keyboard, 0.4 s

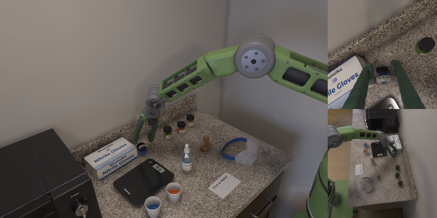R -137 705 939, -27 89 37, 94 16 32, 55. Camera 783, -3 50 86, 100 5 0

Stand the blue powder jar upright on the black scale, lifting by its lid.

> a9 f35 w8 k1
